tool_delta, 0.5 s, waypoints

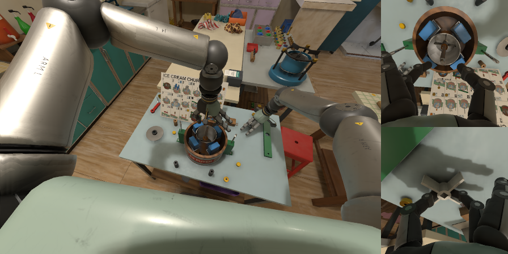R 416 708 503, -16 98 14, -72 -2 -69, 21, tips 0 -21 145, 23 96 134, 0 18 146, -23 95 136. L 75 478 347, 5 100 -1, -96 5 29, 51, tips 0 35 145, 23 -101 131, 0 -34 146, -23 -103 129. Base. Camera 735, 0 83 56, 100 0 0

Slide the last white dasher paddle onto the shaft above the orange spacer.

R483518449500500502486t500508497i500491506m500485494r500491505 L498608487499503530501t500501500i500497497m500499500r500501500 B500500500
